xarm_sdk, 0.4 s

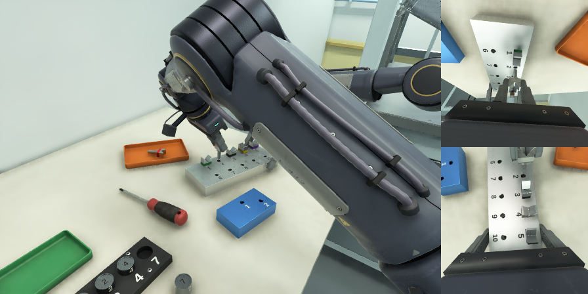R 639 97 21, -12 48 -87, 97 24 0, 100. L 638 223 84, 12 -49 -87, 97 24 -1, 24. Camera 56 470 444, 79 -34 -50, -37 -93 4
right.set_servo_cartesian([638.9, 96.9, 20.9, 180.0, -29.8, 103.8])
right.set_gripper_position(773)
left.set_servo_cartesian([637.8, 223.1, 84.0, -179.6, 29.9, 104.2])
left.set_gripper_position(187)

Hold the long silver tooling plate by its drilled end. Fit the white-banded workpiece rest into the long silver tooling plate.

right.set_servo_cartesian([639.0, 97.1, 21.1, 179.8, -29.9, 103.9])
right.set_gripper_position(734)
left.set_servo_cartesian([638.1, 223.4, 74.6, -179.6, 30.0, 104.2])
left.set_gripper_position(0)
